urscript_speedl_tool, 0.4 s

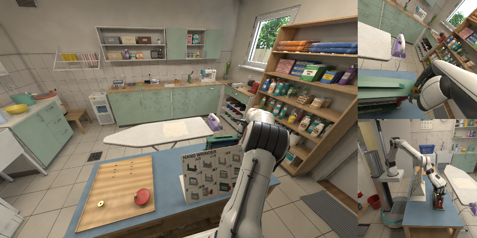R 481 613 734, 0 100 -1, 39 1 92, 21, tips 30 45 177, 25 92 178, 1 82 178, -14 60 88, -31 58 79. Base. Camera 816, 0 53 85, 100 0 0

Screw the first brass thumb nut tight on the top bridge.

speedl(in_tool([0.000, 0.000, 0.000, 0.00, 0.00, 0.00]), a=5)
rq_move(199)
set_thumb([-0.045, -0.007, 0.000])
set_index([0.040, -0.017, 0.000])
set_middle([0.031, 0.029, 0.000])
set_ring([0.000, 0.000, 0.000])
set_little([0.000, 0.000, 0.000])
set_base([0.000, 0.000, 0.000])
